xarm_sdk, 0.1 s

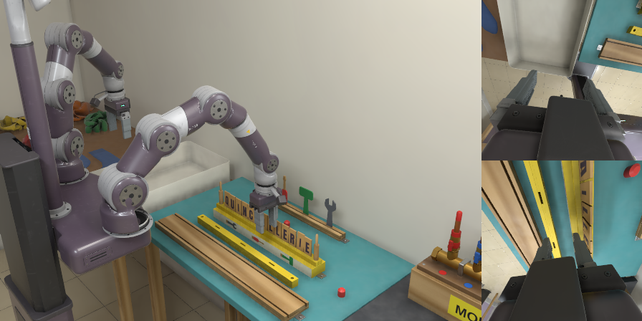R 497 -248 960, 1 0 -100, 100 -1 1, 44. L 334 348 1150, 0 0 -100, 0 -100 0, 94. Base. Camera -475 -1314 1860, 58 70 -42, 77 -64 -2
right.set_servo_cartesian([496.8, -248.4, 959.7, 179.6, 0.2, 89.2])
right.set_gripper_position(397)
left.set_servo_cartesian([333.5, 347.6, 1149.8, 179.9, 0.1, 0.0])
left.set_gripper_position(850)
base.move(0.0, 0.0, 0.0)

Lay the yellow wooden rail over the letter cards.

right.set_servo_cartesian([477.6, -205.8, 938.3, 179.8, -0.1, 88.8])
right.set_gripper_position(411)
left.set_servo_cartesian([333.4, 347.5, 1149.9, 179.9, 0.1, 0.0])
base.move(-0.2, 0.2, 0.0)
